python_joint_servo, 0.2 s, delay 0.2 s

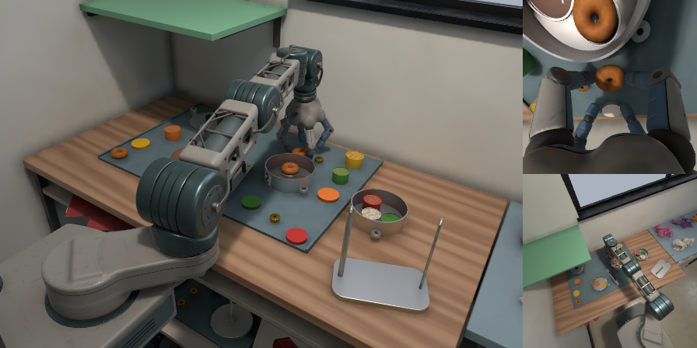R joints 38 -48 70 26 7 75 -40, 772 -22 42, 16 -1 -99, 72 68 11, 66, tips 0 -44 157, 44 0 157, 0 41 156, -41 0 157. Torso joints 575. Base. Camera -223 -524 667, 70 46 -55, 56 -83 2
arm.servo_j([0.671, -0.840, 1.228, 0.451, 0.125, 1.305, -0.701])
arm.gripper.move(0.066)
arm.move_thumb(0.000, -0.044, 0.157)
arm.move_index(0.044, 0.000, 0.157)
arm.move_middle(0.000, 0.041, 0.156)
arm.move_ring(-0.041, 0.000, 0.157)
torso.move(0.575)
base.move(0.000, 0.000, 0.000)

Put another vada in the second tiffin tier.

arm.servo_j([0.663, -0.839, 1.132, 0.499, 0.285, 1.390, -0.564])
arm.gripper.move(0.063)
arm.move_thumb(0.000, -0.042, 0.156)
arm.move_index(0.040, 0.000, 0.156)
arm.move_ring(-0.041, 0.000, 0.156)
